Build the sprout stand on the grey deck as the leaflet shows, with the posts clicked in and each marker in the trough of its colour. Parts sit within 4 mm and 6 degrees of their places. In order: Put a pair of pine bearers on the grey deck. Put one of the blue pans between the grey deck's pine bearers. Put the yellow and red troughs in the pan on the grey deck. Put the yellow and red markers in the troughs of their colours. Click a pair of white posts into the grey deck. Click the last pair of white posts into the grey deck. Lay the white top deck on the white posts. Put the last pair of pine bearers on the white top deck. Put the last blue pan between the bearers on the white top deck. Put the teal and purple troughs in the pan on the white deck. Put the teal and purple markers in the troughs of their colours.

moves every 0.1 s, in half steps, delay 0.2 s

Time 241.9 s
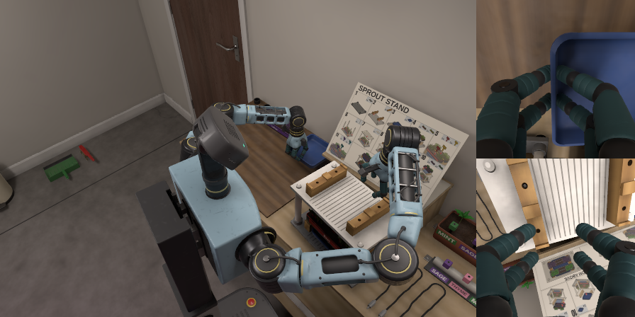C544 R576712433490598519464479591042t518471631i519529631m481529631r481471631e560686354 L528782542501600501580499561000t519506630i519494631m481494631r481506630e453713532

L431396454
L432394448
L436390444
L436390442
L438390440
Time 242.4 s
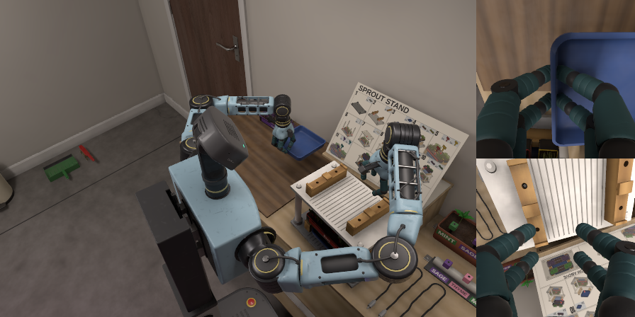C544 R576711433490598519464479591042t518471631i519529631m481529631r481471631e560686355 L514761533501600501580499561000t519506630i519494631m481494631r481506630e437705535

L442392438
Re500502502 L450394431e478470497
L472404419498502502500
L497416404
L529438391498504502500
